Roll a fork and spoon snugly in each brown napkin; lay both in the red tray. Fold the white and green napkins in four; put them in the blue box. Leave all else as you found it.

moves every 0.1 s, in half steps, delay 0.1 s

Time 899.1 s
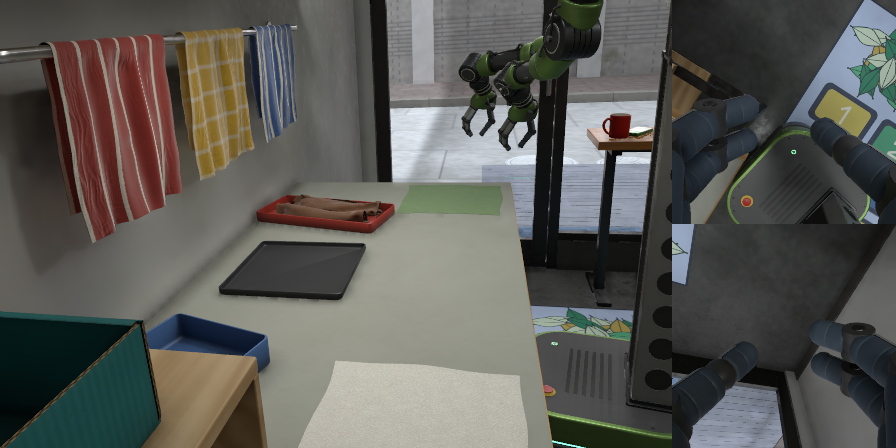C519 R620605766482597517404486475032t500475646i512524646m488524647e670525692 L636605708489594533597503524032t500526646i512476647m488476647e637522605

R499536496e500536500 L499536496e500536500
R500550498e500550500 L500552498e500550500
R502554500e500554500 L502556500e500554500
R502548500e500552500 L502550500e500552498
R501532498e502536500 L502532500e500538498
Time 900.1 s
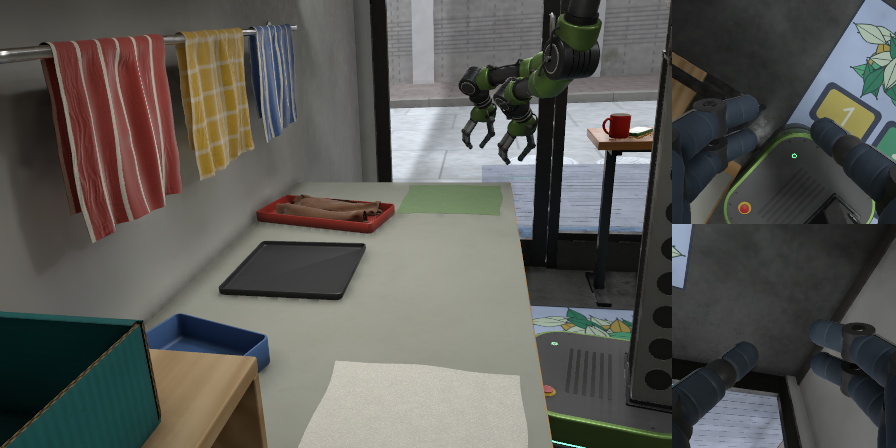C519 R620616766482597517404486475032t500475646i512524646m488524647e670536692 L636616708489594533597503523032t500526646i512476647m488476647e637534605

hold
R486502468498506500500t500499500i500501500 L473502465496506501500i500499500
R472502435496512501500t500498500m500501500 L445502433491510504500t500501500m500499500
R462504410494516501500 L424504405487514505500
R458502401492516502500i500502500m500502500 L416502397487516505500t500502500i500498500m500498500
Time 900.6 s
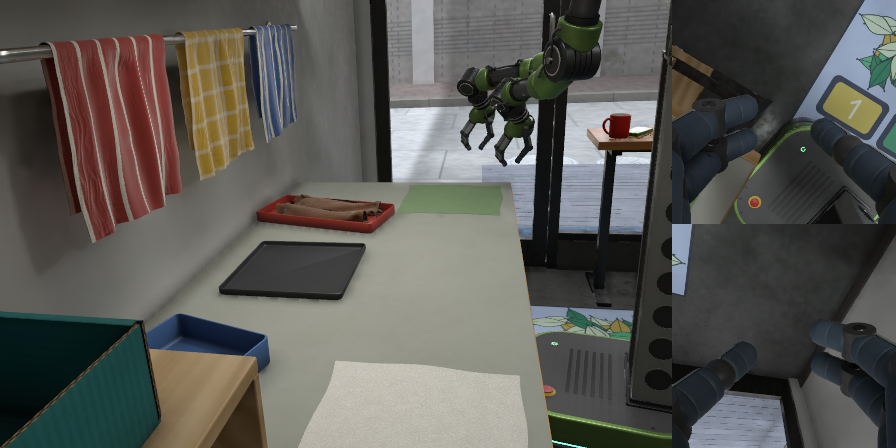C519 R617616760482597516403486479034t500474646i512525647m488524647e670536691 L631617702489595530598505520033t500526646i512475647m488476647e636535602

R458504401492516502500t500499500 L415504395487516505500
R458504401490516502500t500499500i500502500m500502500 L416504397485516506500m500498500
R458504401491518504500t500499500 L416504397485516506500
R458504401491518504500t500498500i500501500 L414504399485516508500t500501500i500499500m500498500
R458504401490518502500i500501500m500501500 L416504397485516506500m500499500
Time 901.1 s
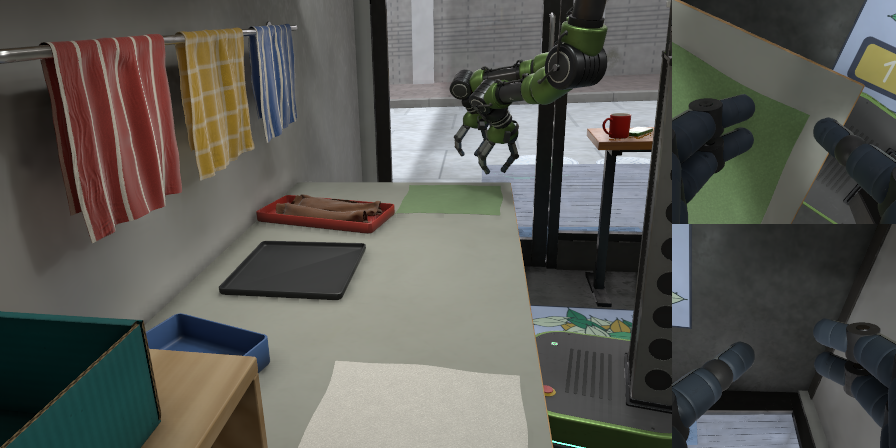C519 R608617740482598513402483492037t500472646i512527647m488527647e670537686 L613617680489597523599509508037t500528646i512474647m488473647e635537591

R458504401490516502500i500501500m500501500 L416504397485516506500t500502500i500498500m500499500
R458504401490516502500i500501500 L415504395483516506500m500499500
R458504401492516502500t500499500i500502500m500502500 L414504395483516508500i500498500m500498500
R458502401492518502500 L414504395483516508500
R457504405492516502500 L416504399485516506500m500499500
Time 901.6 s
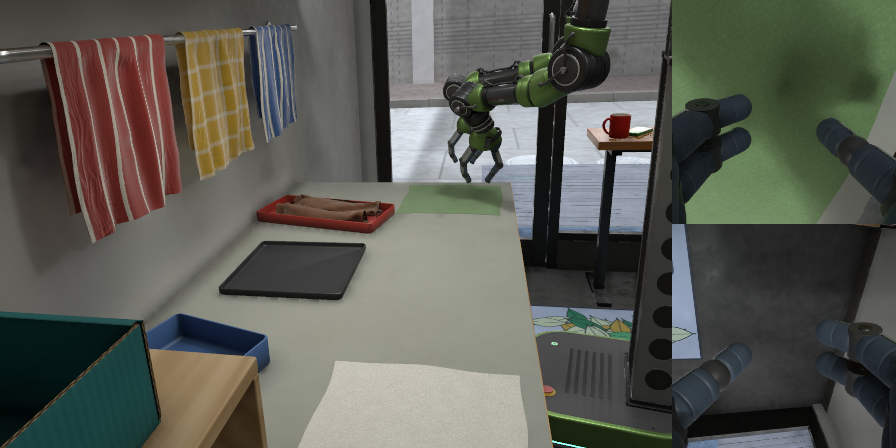C519 R598617719483598510402482505040t500471646i512528647m488528647e668537683 L595617659487598514599514495041t500529646i512472647m488472647e634538585

R463508414491514498500 L425508411486514501500
R470514425491512496500 L437512426489512498500
R472516435492510492500 L444516437491510496500
R476518440491510490500 L449520442490510494500
R476518440491510490500 L450518444490510494500
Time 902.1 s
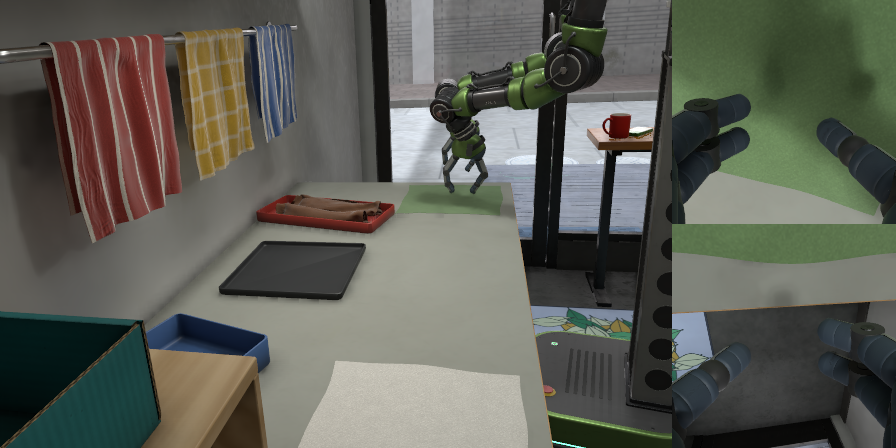C519 R591619703486599507402485516042t500470646i512529647m488529647e662536682 L581619642489599508598512484041t500530646i512471647m488471647e631538584

R476518440491510490500 L450518444490510494500
R474518440493508489500 L449518442490510494500
R476516444493508489500 L452518446492508494500
R484512459 L466514461495506495500
hold
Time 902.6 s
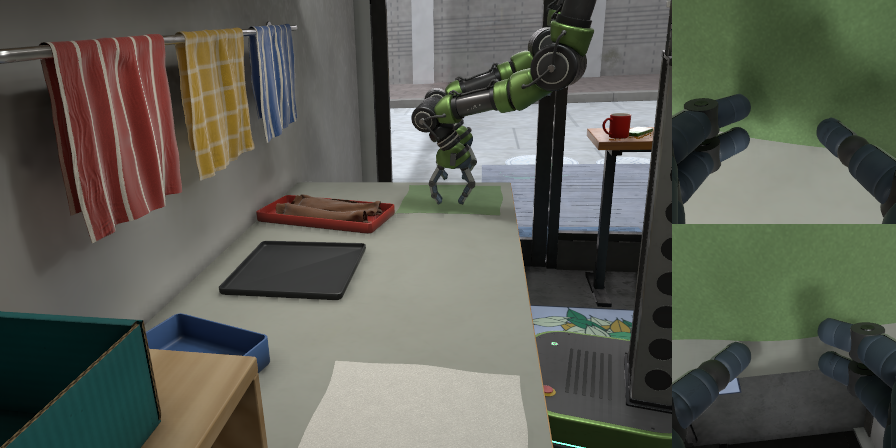C519 R586623691494600503403494523042t500470646i512529647m488529647e651532681 L570623631494600503597506477041t500530646i512471647m488471647e624537587

hold
hold
hold
hold
hold
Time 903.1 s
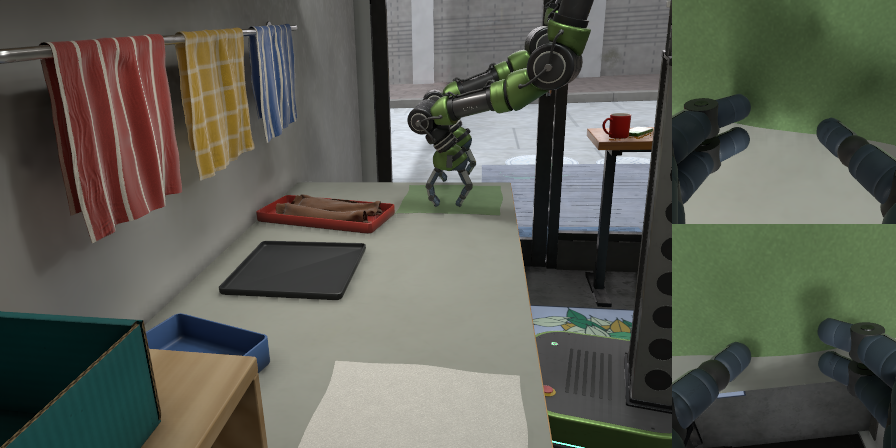C519 R585623689495600502403495524042t500470646i512529647m488529647e648531681 L569623629495600502597505476041t500530646i512471647m488471647e622536588

hold
R499504502 L499502502
hold
hold
hold
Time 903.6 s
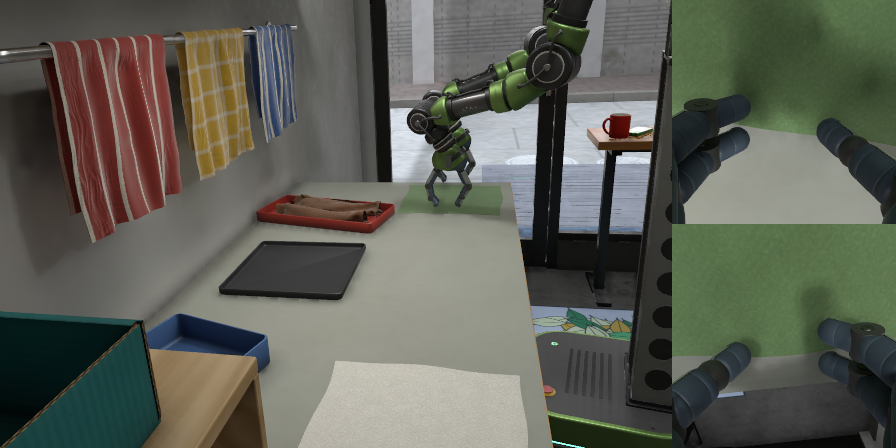C519 R585624689495600502403495524042t500470646i512529647m488529647e648530681 L568623629495600502597505476041t500530646i512471647m488471647e621536588

R502512500500502498500 L502514500499500496500
R503520497497502495500 L504522499497500495500
R503522497 L504524499
R504518499 L502518500
R502514500 L502514500
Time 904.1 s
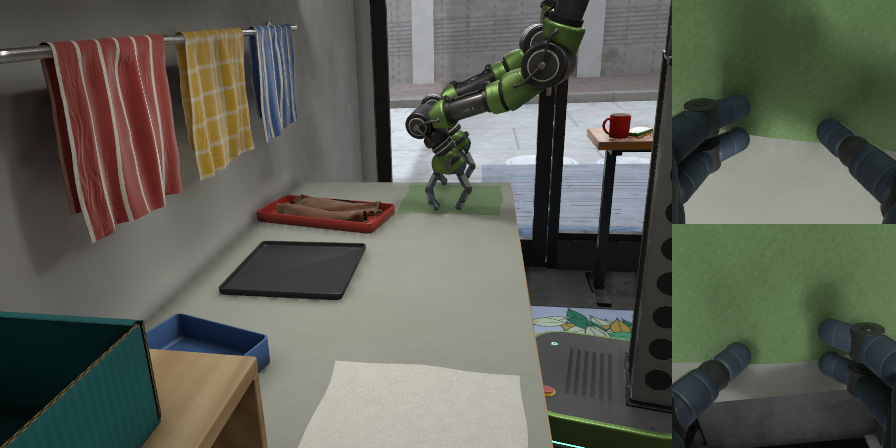C519 R585626689497600500403497524042t500470646i512529647m488529647e645529682 L569626629497600500597503476041t500530646i512471647m488471647e619535589

R504512499 L504512499
R502508500
Lt500501500
Rt500499500 Lt500502500
hold
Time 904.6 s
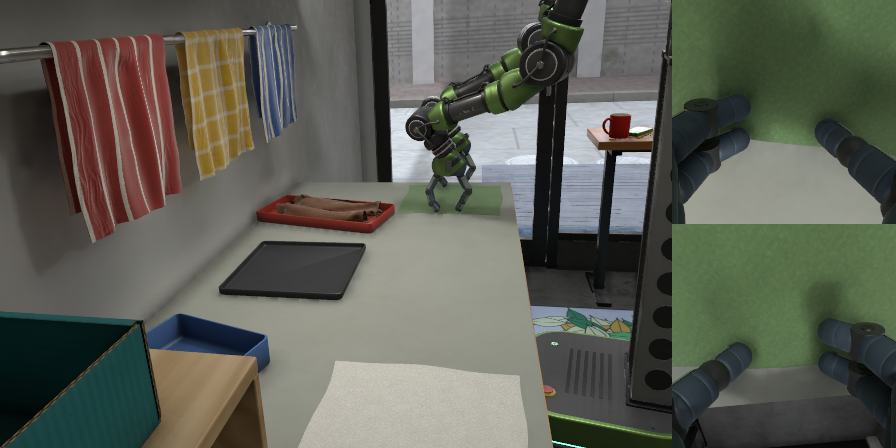C519 R585627689498600500403498524041t500471645i512529647m488529647e643528682 L569627629497600500597502476040t500528645i512471647m488471647e618535590

Rt500498500 Lt500503501
Rt500503500i500496500m500496500 Lt500497501i500505500m500505500
Rt500504501i500495500m500495500 Li500506500
Ri500495500m500495500 Lt500496501m500506500
Rt500504500i500495500m500495500 Lt500495500i500506500m500506500
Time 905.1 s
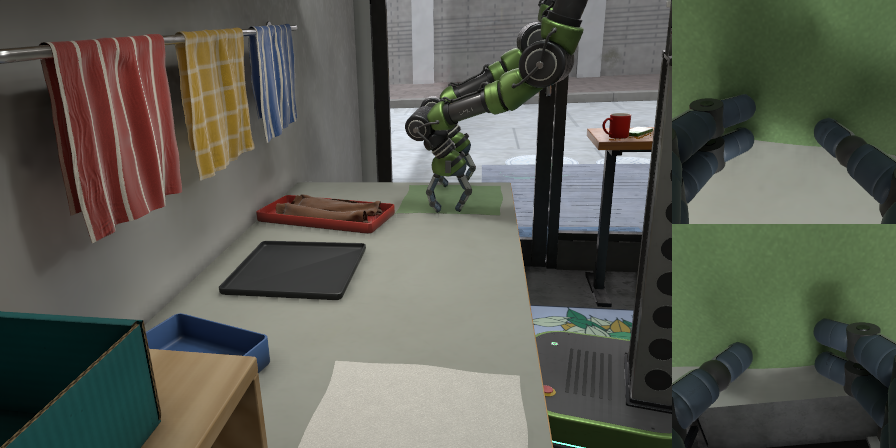C519 R585627689498600500403498524037t500472645i512526647m488526647e642528682 L569627629498600500597502476035t500527646i512475647m488475647e618535590

Rt500505500i500495500m500495500 Lt500495500i500506500m500506500
Rt500506500i500495500m500495500 Lt500499500i500506500m500506500
R498506500t500501500i500495500m500495500 Li500506500m500506500
Ri500495500m500495500 Li500506500m500506500
Ri500495500m500495500 Li500506500m500506500
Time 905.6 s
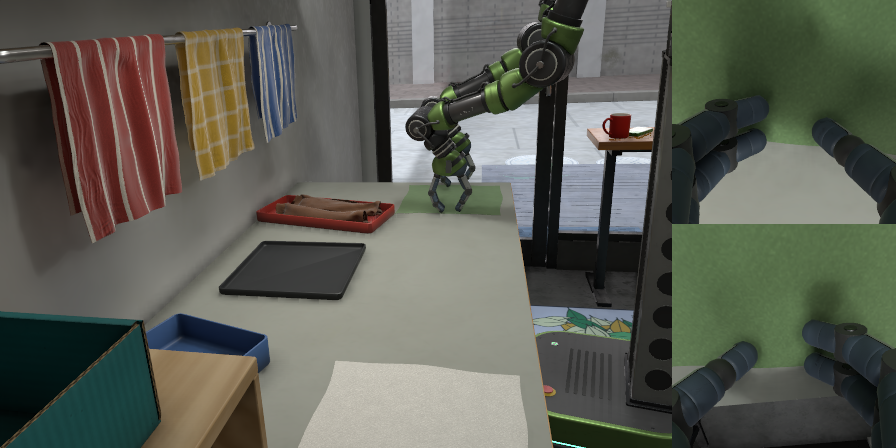C519 R586627689498600500403498524028t500474646i512519647m488519647e642528682 L569627629498600500597502476027t500527646i512483647m488483647e618535590

Ri500495500m500495500 Li500506500m500506500
Ri500495500m500495500 Lt500499500i500506500m500506500
Ri500495500m500495500 Li500506500m500506500
Ri500495500m500495500 Li500506500m500506500
Ri500495500m500495500 Lt500499500i500506500m500506500
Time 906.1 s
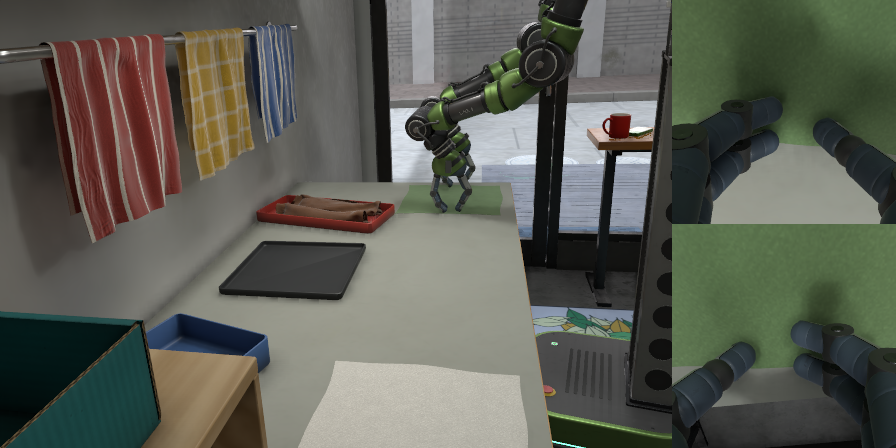C519 R585627689498600500403498524023t500473646i512513647m488513647e642528682 L569627629498600500597502476020t500527646i512490647m488490647e618535590

Ri500495500m500495500 Li500507500m500506500
Ri500495500m500494500 Lt500499500i500507499m500506499
Ri500495500m500494500 Lt500496499i500504498m500503498
Ri500494500m500494500 L501508498t500490498i500506497m500506497
Ri500494500m500494500 Lt500485496i500508495m500508496
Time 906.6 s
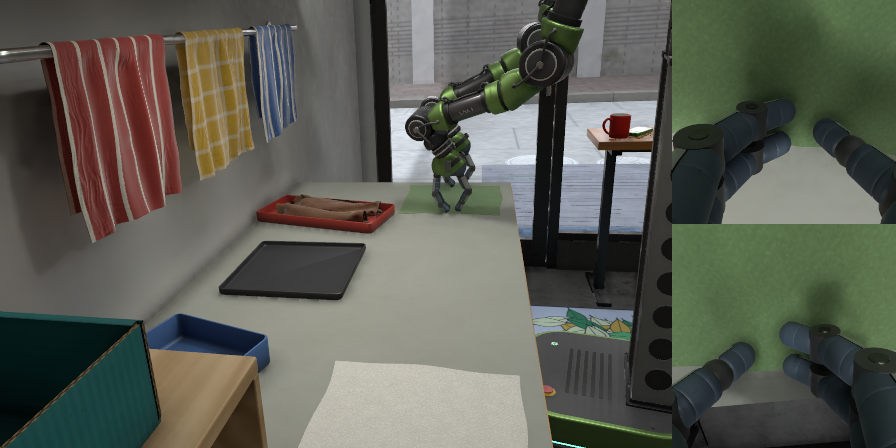C519 R585627689498600500403498524015t500473646i512505647m488505647e642528682 L569627629498600500597502476011t500527645i512499646m488498646e618535590

Rt500503500i500498499m500497499 Lt500486496i500508496m500508496
Rt500509498i500495497m500494497 Lt500490497m500506497
Rt500515496i500492495m500491495 Lt500501503i500496503m500496503
Rt500515496i500492496 Li500495504
Rm500493497 Lt500502503
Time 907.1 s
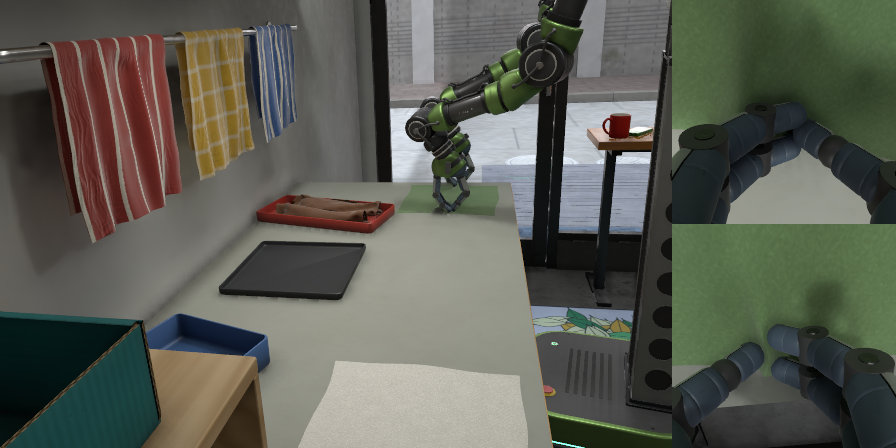C519 R585628689498600500403498524000t500482643i512497644m488497644e643528682 L569628629497600500597503476000t500515643i512503644m488503644e618535590

Rt500507498i500495498 Lt500499502
Rm500494498 L502502500t500498501
Ri500495498 Lt500497501
Lt500496500
Ri500494498 Lt500495500
L500504500t500495500
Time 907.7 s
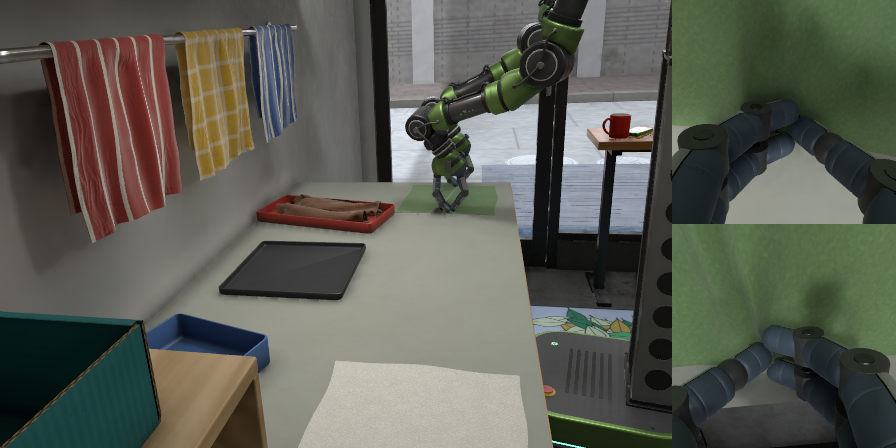C519 R585628689498600500403498524000t500484643i512496644m488495644e643528682 L569627629497600500597503476000t500513646i512500647m488500646e618535590

Rt500507497 Lt500495500
Lt500498500i500492500m500492500
R502500500t500507498i500499499m500499499 L500504500500500500500t500502499i500489499m500489500
R500498500500500498500t500504500i500509501m500510501 L500502500t500499499i500494499m500494500
R500496500t500501502i500518502m500518502 L500500500500500498500t500507499i500490500m500490500
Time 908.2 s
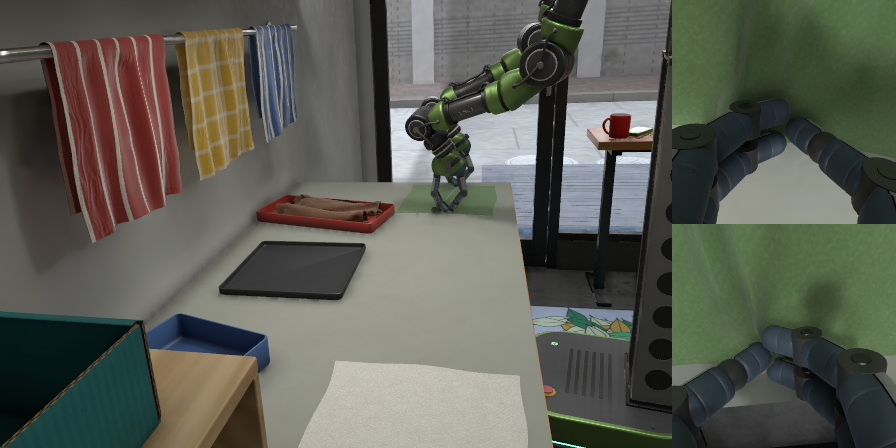C519 R585628689498600500403498524000t500484643i512496644m488496644e643528682 L569627629498600500597502476000t500510645i512493646m488493646e618535590

R500494500501498498500t500501502i500517502m500517502 L500496500t500505500i500495500m500496500
R500492500t500493502i500519502m500518502 L500492500502500500500t500511500i500489500m500490500
R502488500501500504500t500498501i500508501m500508501 L500488500503500503500t500504500i500496500m500496500
R502484500501500506500t500491500i500511500m500511500 L500484498501500506500t500509500i500490500m500489500
R504482499501500506500t500497500i500503500m500503500 L500482500501500506500t500503500i500496500m500495500
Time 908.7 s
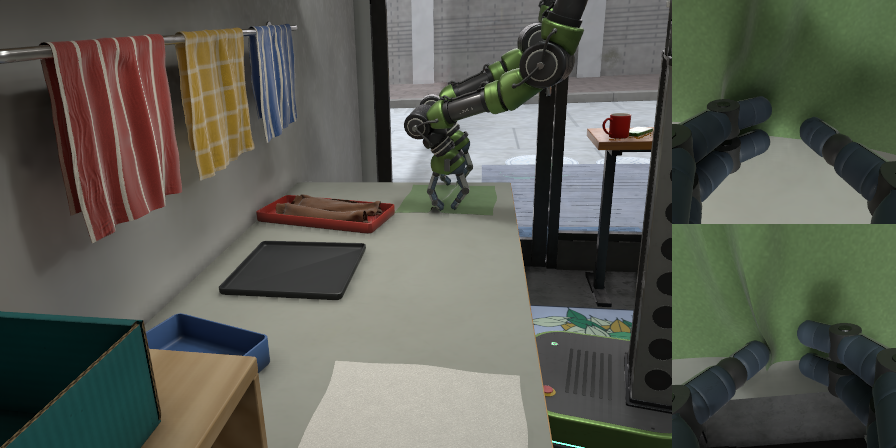C519 R585626689498600501403498524018t500482646i512517647m488517647e643528682 L568626629497600501597503476018t500519645i512484646m488484646e618535590

R502480500502500508500t500489500i500510500m500510500 L498482500501500506500t500510500i500489500m500489500
R502482500t500497500i500503500m500503500 L498482500501500506500t500503500i500496500m500496500
R500488498501500504500t500491500i500509500m500510500 L498490500t500509500i500491500m500491500
R500496498t500498500i500503500m500503500 L498498500t500503500i500496500m500496500
R500502498t500492500i500508500m500509500 L496502501t500508500i500492500m500492500
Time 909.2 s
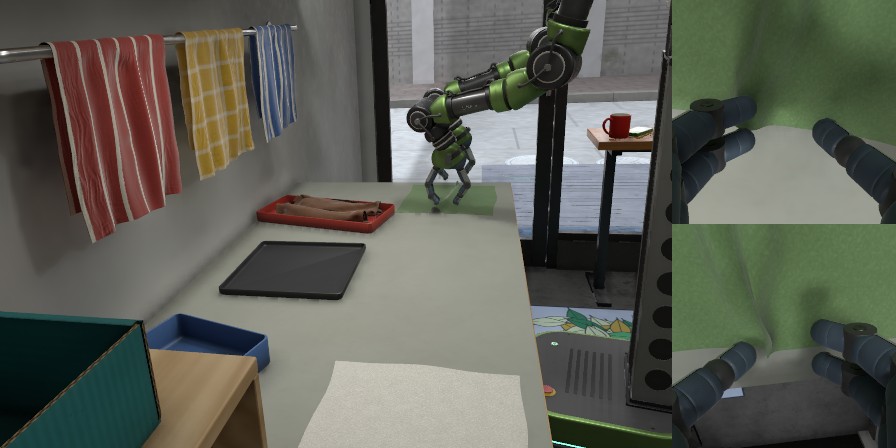C519 R585622689494600502403494524037t500472646i512526646m488526647e649531681 L568622629494600501597506476037t500528645i512474646m488473646e622536588

R500506498t500498500i500503500m500503500 L496504501t500503500i500496500m500497500
Rt500492500i500508500m500508500 L498504500t500507500i500493500m500493500
R500506498t500497500i500503500m500502500 L499506502t500503500i500496500m500497500
R500504498500500498500t500492500i500507500m500507500 Lt500507500i500493500m500493500
R500506498t500497500i500503500m500503500 L499506502500500498500t500503500i500497500m500497500
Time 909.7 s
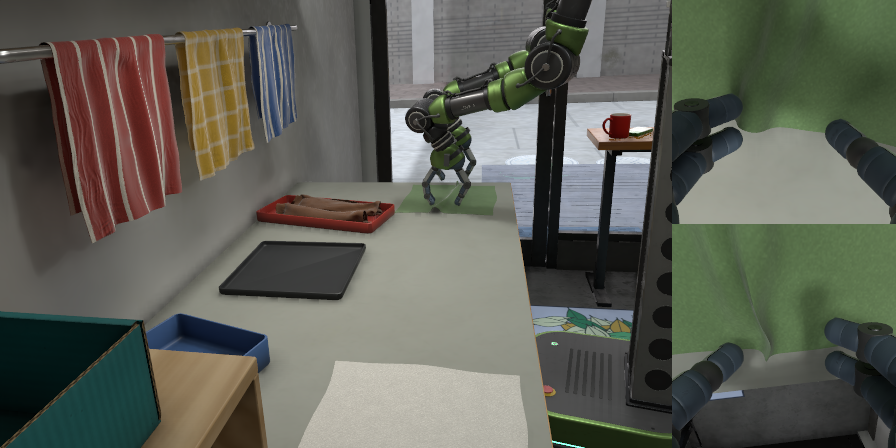C519 R585623689494600502403494524051t500466646i512533647m488533647e649531681 L567623630494600502597507476051t500535645i512466646m488466646e621536588

Rt500493500i500507500m500507500 Lt500506500i500494500m500493500
R500506498 L496504501
Lm500496500
hold
L502502500
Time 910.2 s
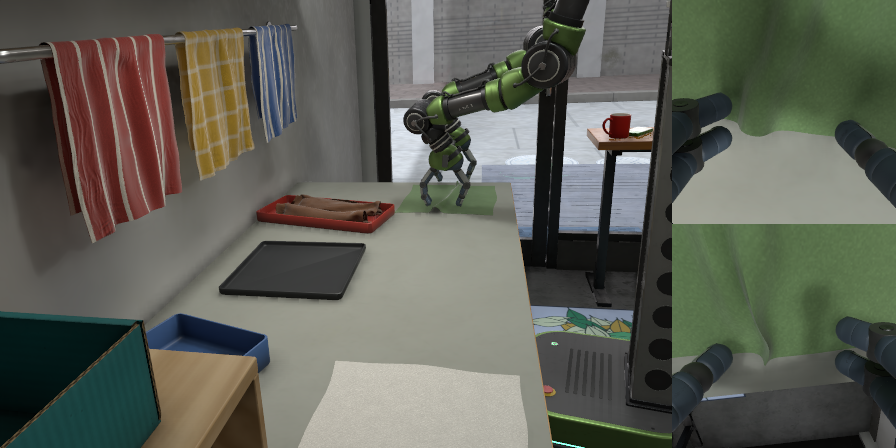C519 R584623689495600501403495524065t500458646i512540647m488540647e647530681 L566623630495600501597506476065t500541645i512460646m488459646e619535589

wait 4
R502500500
R504500499
hold
hold
hold
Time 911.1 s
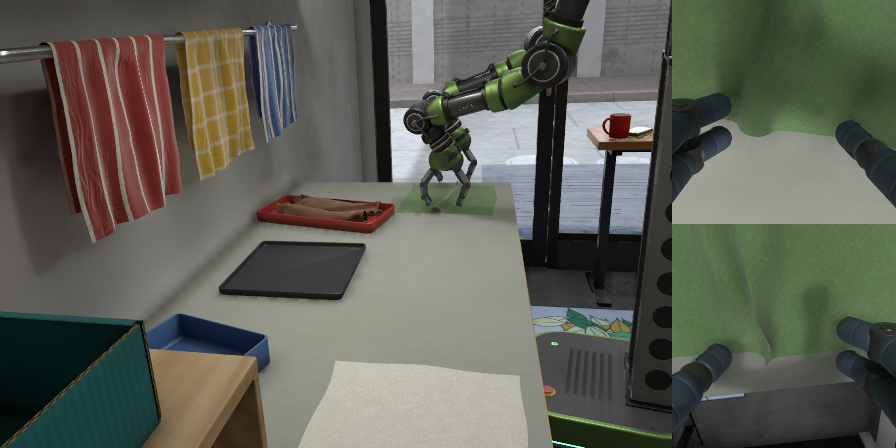C519 R585623689495600501403495524066t500458646i512540647m488540647e648530681 L566623630495600501597506476065t500542645i512460646m488459646e619535589

R498514500499500496500 L500514500499500494500
R498524500498500492500 L500522500498500490500
R498526500498500492500 L500524500
R500522500 L500518500
R502516500 L502514500
R502512500 L504512499
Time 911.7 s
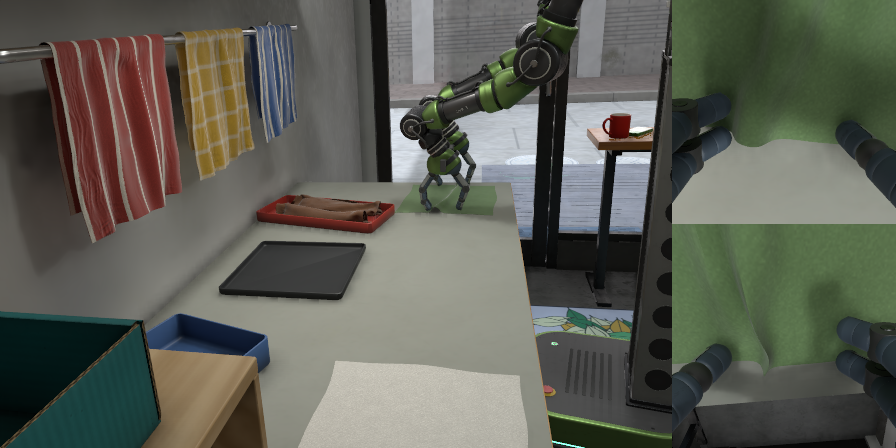C519 R584627689499600500403499524066t500458646i512540647m488540647e641527682 L566627630499600500597501476065t500542645i512460646m488459646e615534592

hold
hold
hold
Rt500499500 Lt500501500
hold
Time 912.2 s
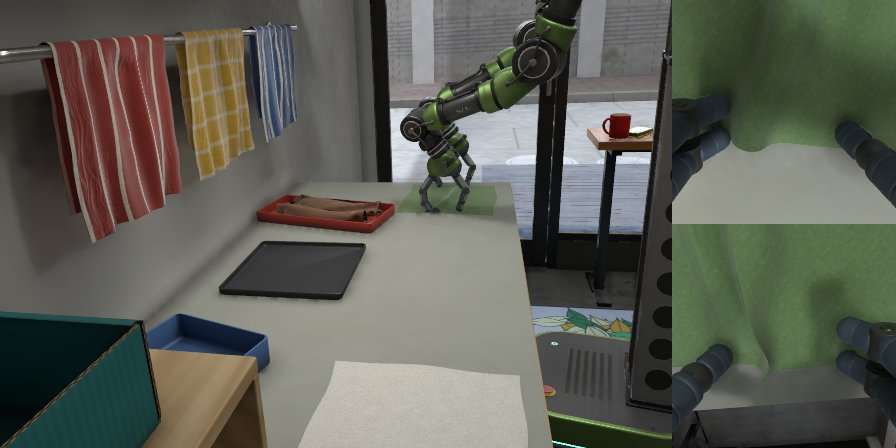C519 R584628689499600500403499524065t500459645i512540647m488541647e640526682 L566628630499600500597501476065t500541645i512460646m488459646e614533592

Rt500505500i500495500m500495500 Lt500495500i500505500m500505500
hold
Ri500495500
Rt500505500i500495500m500495500 Lt500495500i500505500m500505500
Rt500505500i500495500m500495500 Lt500495500i500505500m500505500
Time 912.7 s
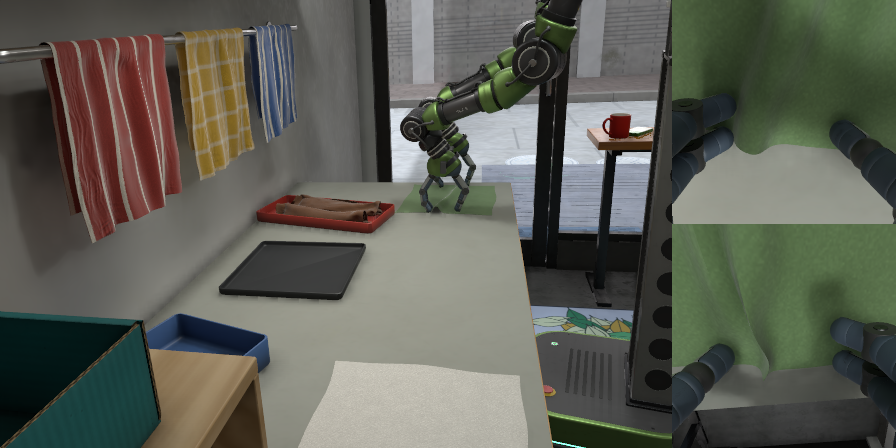C519 R584628689499600500403499524060t500460645i512536647m488538647e640526682 L566628630499600500597501476058t500537645i512463646m488461646e615533592

Ri500495500m500495500
Rt500505500i500495500m500495500 Lt500495500i500505500m500505500
Rt500505500i500495500m500495500 Li500505500m500505500
Ri500495500m500495500 Lt500495500
Rt500499500i500495500m500495500 Li500505500m500505500
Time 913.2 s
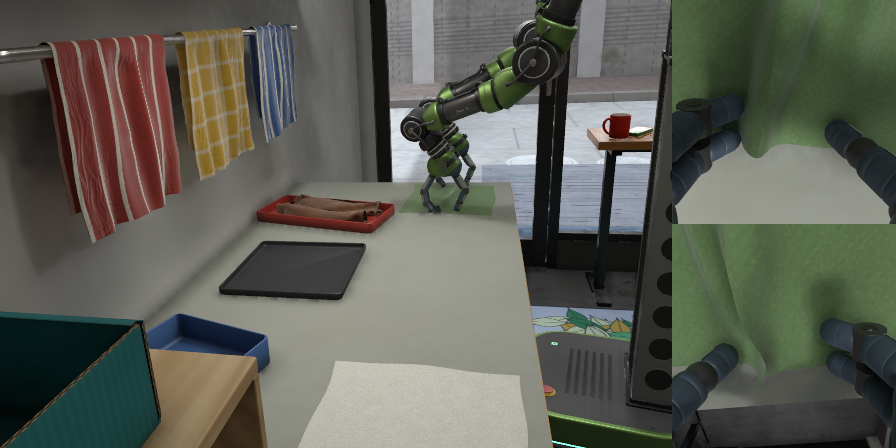C519 R584628689499600500403499524052t500463645i512529647m488534647e640526682 L566628630499600500597501476050t500534645i512468646m488466646e615533592

Rt500499500i500495500m500495500 Lt500495500i500505500m500505500
Ri500495500m500495500 Li500505500
Ri500495500m500494500 Lt500495500i500505500m500505500
Ri500495500 Lt500495500i500505500m500505500
Ri500495500m500494500 Li500505500m500505500
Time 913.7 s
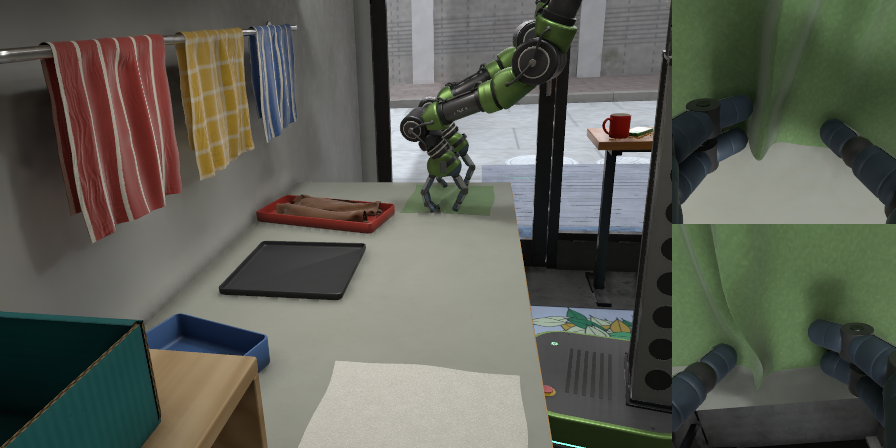C519 R584628689499600500403499524048t500461645i512523647m488529647e640526682 L566628630499600500597501476042t500531645i512473647m488470646e614533592

Ri500495500m500494500 Lt500495500i500505500m500505500
Ri500495500m500494500 Lt500495500i500505500m500505500
Ri500495500m500494500 Lt500495500i500505500m500505500
Ri500495500m500494500 Lt500494500i500505500m500505500
Ri500495500m500494500 Lt500499500i500505500m500505500
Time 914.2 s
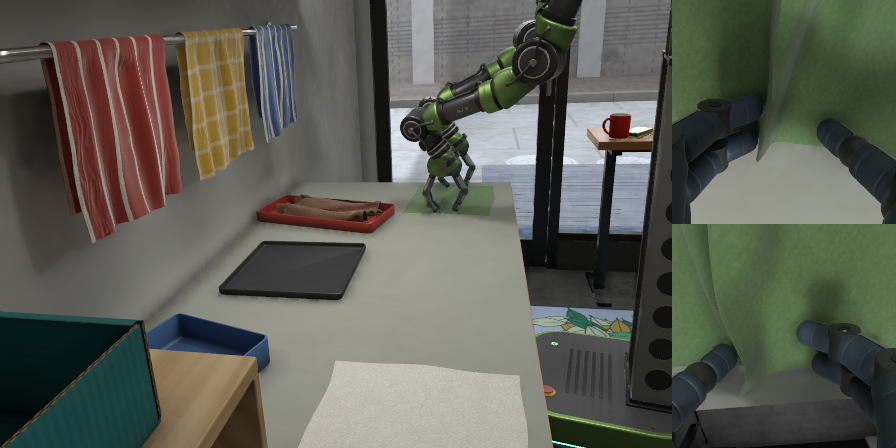C519 R584628689499600500403499524042t500462645i512516647m488525647e640526682 L567627630499600500597501476035t500530646i512478647m488476646e614533592

Ri500495500m500494499 Li500505500m500505500
Ri500495500m500494499 Li500505500m500505500
Ri500495500m500494500 Li500505500m500505500
Ri500495500m500495500 Li500505500m500505500
Ri500495500m500495500 Li500506500m500505500
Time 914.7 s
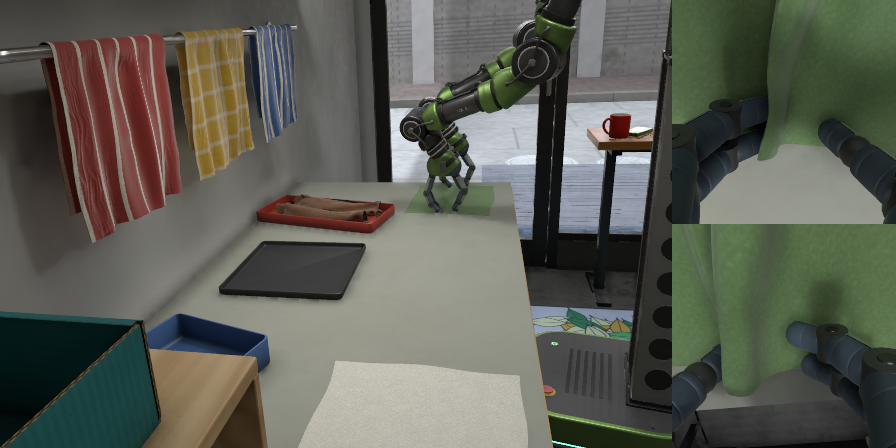C519 R584628689499600500403499524035t500462645i512509647m488517647e640526682 L566627630499600500597501476029t500531646i512485647m488483647e614533592

Ri500494500m500494500 Lt500499500i500506500m500505500
Ri500494500 Li500506500m500505500
Ri500494500m500495500 Li500506500m500505500
Rm500494500 Li500506500m500505500
Rm500494500 Li500506500m500505500
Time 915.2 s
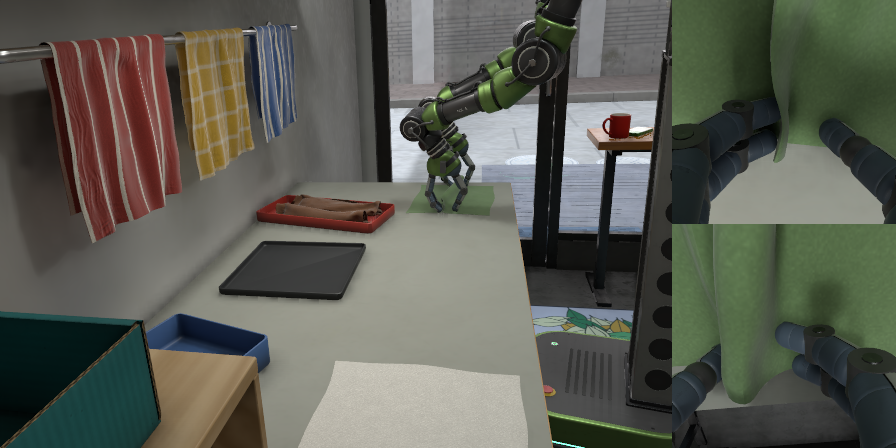C519 R584627689499600500403499524029t500461645i512503647m488511647e640526682 L566627630499600500597501476023t500531646i512492647m488490647e614533592

Rm500494500 Li500506500m500506500
Rm500494499 Li500506500m500506500
Rm500494499 Li500505499m500506499
Rm500494500 Lt500498499i500502499m500502499
Rt500501500i500498499m500499500 Lt500492498i500506497m500505497
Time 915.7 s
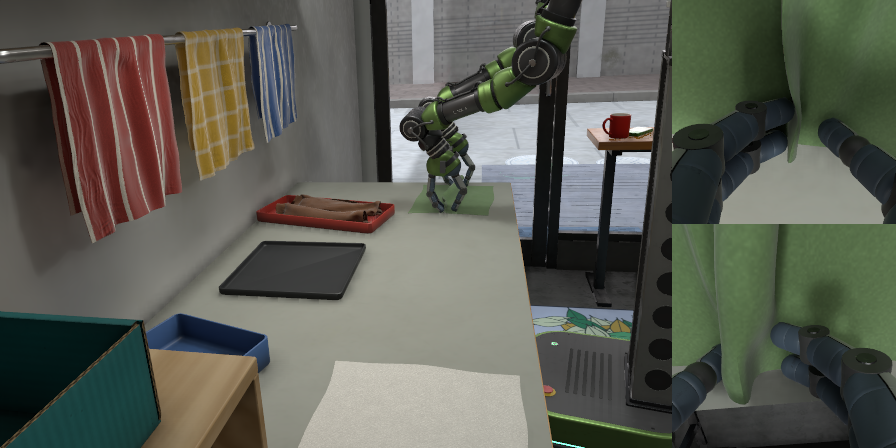C519 R584628689499600500403499524024t500461645i512501647m488504647e640526682 L566627630499600501597501476016t500530646i512498647m488496647e614533592

Rt500507499i500494497m500496498 Lt500486496i500509495m500508496
Rt500514498i500491496m500492496 Lt500483495i500512494m500511495
Rt500517497i500489495m500490495
Rt500515497m500491496 Lt500491497i500509496
Rt500511497i500496497m500493497 L500502500t500493498m500505498
